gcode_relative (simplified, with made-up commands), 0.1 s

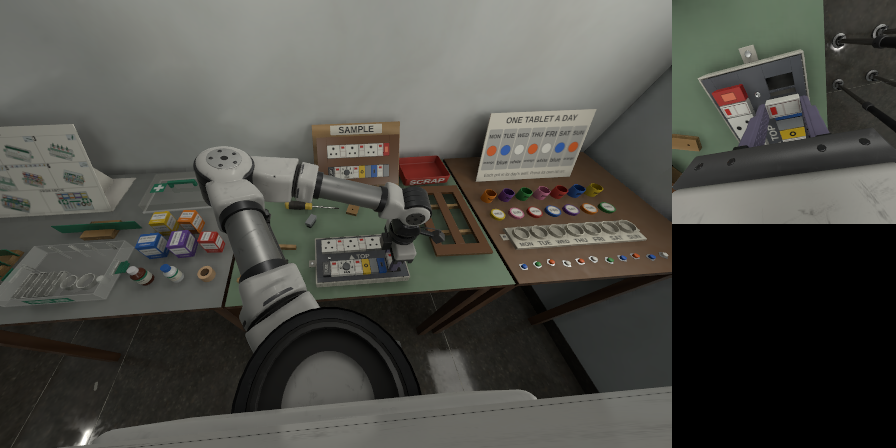R 544 -188 73, 0 1 -100, -100 0 0, 44. Base. Head -4 53. Camera 244 -6 645, 61 -5 -79, -8 -100 0

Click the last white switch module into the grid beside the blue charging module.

G91 G1 X0.0 Y0.4 Z-7.2 A0.0 B0.0 C0.0 S33.8
